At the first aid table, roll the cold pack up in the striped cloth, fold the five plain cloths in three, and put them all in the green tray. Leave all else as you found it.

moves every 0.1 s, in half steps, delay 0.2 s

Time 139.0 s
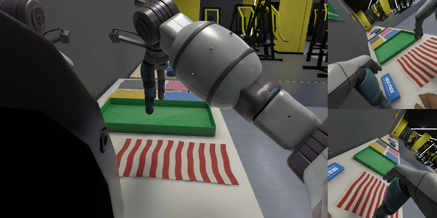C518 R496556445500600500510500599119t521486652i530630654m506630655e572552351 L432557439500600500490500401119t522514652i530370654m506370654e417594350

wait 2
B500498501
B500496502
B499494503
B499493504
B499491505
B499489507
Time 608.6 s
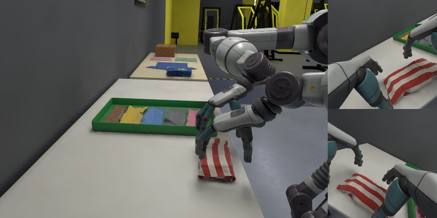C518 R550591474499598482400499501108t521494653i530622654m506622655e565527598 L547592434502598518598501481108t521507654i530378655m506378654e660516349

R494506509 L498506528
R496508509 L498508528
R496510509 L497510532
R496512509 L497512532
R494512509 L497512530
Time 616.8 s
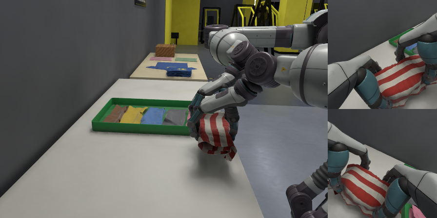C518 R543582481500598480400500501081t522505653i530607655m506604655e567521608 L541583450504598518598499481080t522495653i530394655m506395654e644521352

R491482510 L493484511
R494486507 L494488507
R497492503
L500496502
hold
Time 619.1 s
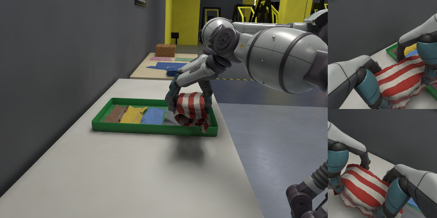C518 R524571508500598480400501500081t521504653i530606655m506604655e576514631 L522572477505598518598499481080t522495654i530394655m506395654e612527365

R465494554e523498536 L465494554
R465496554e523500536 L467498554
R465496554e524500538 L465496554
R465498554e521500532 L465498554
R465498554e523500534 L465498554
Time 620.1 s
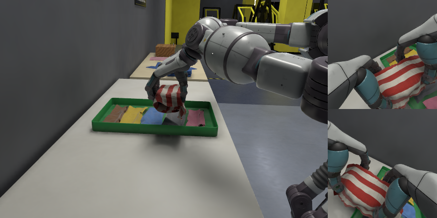C518 R507570535501598480400501500081t521504653i530606655m506604655e588515648 L505571504505598518598499481080t523495654i530394655m506395654e585531388

R463502553 L465502554e460504548
R463502553 L465504554e462504551
R463502553 L465504554e464506551
R463502553 L465504554e466504552
R466506552 L466506552e468506550
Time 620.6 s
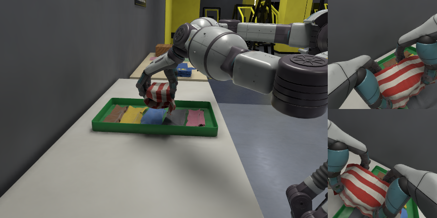C518 R497571550500598481400500500081t521504653i530606655m506604655e592515653 L495572519504598518598499481080t523495654i530394655m506395654e574532401

R464506551 L466506552e470504551
R464506551 L466506552e472504551
R464506549 L466508552e474504551
R466508550 L466510550e473504553
R467514548 L466516550e479508548
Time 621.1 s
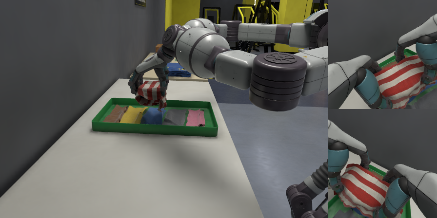C518 R489573562500598481400500500081t521504653i530606655m506604655e595516657 L486574531504598518598499481080t523495654i529394655m506395654e566533415

R467520546 L467520548e481512549
R468522542 L469522544e483510545
R474522535 L475524537e487510540
R482518527 L483518529e491508529
R488510518 L489512520e493504521
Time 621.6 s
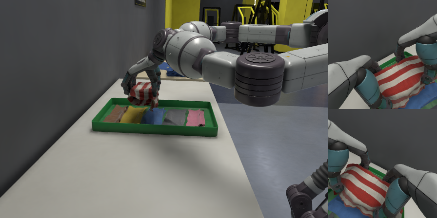C518 R480578574500598481400500500081t521504653i530606655m506604655e596519658 L478579543504598518598499481080t523495654i529394655m506395654e561535428

R494504509 L496506509
hold
hold
hold
hold
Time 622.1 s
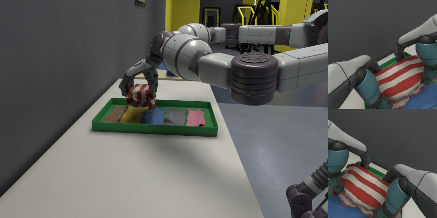C518 R479580576500598481400500500081t521504653i530606655m506604655e596520658 L477581545504598518598499481080t523495654i529394655m506395654e560536431

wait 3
R496500499 L496500501
R492502500 L492504500
R486506499 L485508501
R482510500 L483512502
R480514499 L481514502502502500500
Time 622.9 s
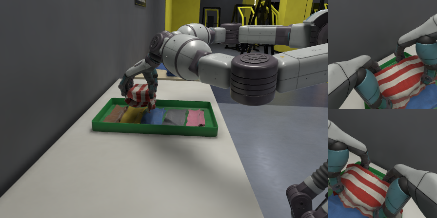C518 R477581577500598481400500500081t521504653i530606655m506604655e595521657 L475582545504598518598499481080t522495654i529394655m506395654e560536432

R480516499498500502500 L481518502
R482518500 L483520502
R485520501 L485522503
R488524499 L487526503
R490526500500500500500 L491528502
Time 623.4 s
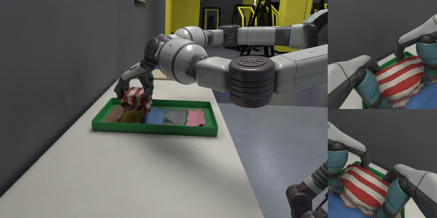C518 R472586577500598480400500501081t521504653i530606655m506604655e593524654 L470587546504598519598500481080t523495654i529394655m506395654e560539434

R497526497 L498528500
R505524497e500506498 L506526499e503508497
R513522497e505504505 L515524499e504508493
R519520498e508506508 L520520501e505510489
R525520498e510508510 L525520500e507512487
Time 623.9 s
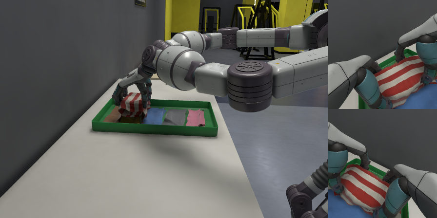C518 R472592577500598480400500501081t521504653i530606655m506604655e593526653 L469594546504598519598500481080t522495654i529394655m506395654e560542435

R526514496 L525516500e507510487
R526512496 L527514498e507508485
R530512497 L529514498e508510483
R530510497 L529510498e508508483
R530508497 L531510499e508508483
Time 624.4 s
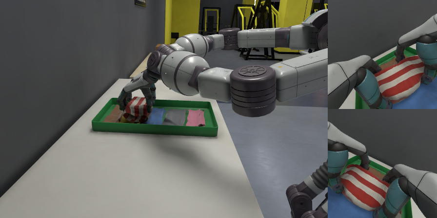C518 R477597576500598480400500501081t521504653i530606655m506604655e596528657 L475598545504598519598500481080t522495654i529394655m506395654e562545431

R530508497 L531508499e507506485
R531508497 L531510499e507506485
R530506495 L529508498e507504485
R530508495 L531510497e507506485
R530508495 L530508497e507506485
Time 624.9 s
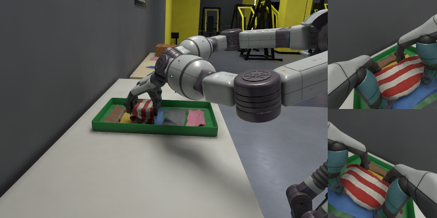C518 R486600576500598480400500501081t521504653i530606655m506604655e599529660 L483601545503598519598500481080t522495654i529394655m506395654e564547427

R530510497 L529510498e507508487
R523510497 L523512499e504508491
R517512498 L516514500e503508495
R509512498 L508514500e502506498
R504510499 L504510501e502504500
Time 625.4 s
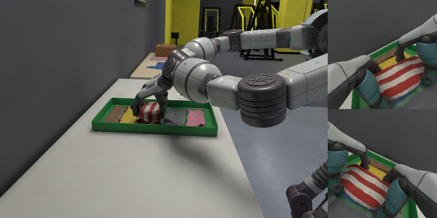C518 R492603575500598480400500501081t521504653i530606655m506604655e602531663 L490604544504598519598500481080t522495654i529394655m506395654e566549424

L502508500e500502500
hold
hold
L500502502500500498500
hold
